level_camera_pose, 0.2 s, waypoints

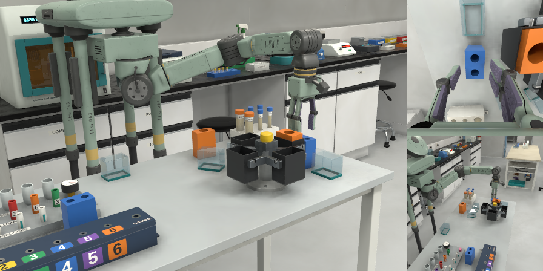R 281 376 1297, 0 100 0, -85 0 -53, 55. Base. Camera 1302, -1 29 96, 100 4 0
R570594574500600500415500447055 B500500500

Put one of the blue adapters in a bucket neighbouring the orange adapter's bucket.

R570599574
